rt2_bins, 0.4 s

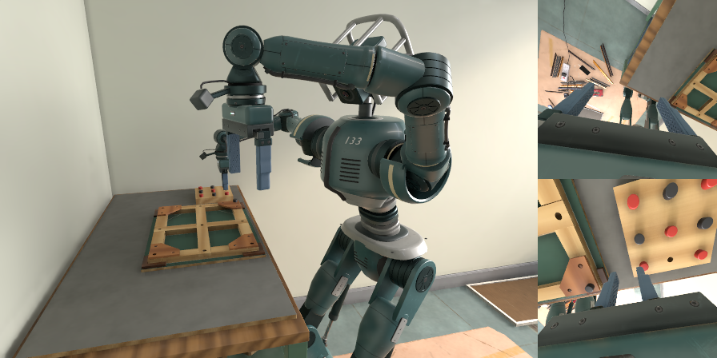R 261 -569 88, -1 1 -100, -26 -97 0, 32. L 511 234 367, 0 0 -100, 0 -100 0, 110. Base. Camera 753 777 529, -44 -85 -28, -88 47 -1

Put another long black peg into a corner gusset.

0 133 52 126 129 127 128 180 128 128 128 128 128 128 0 128 128 128
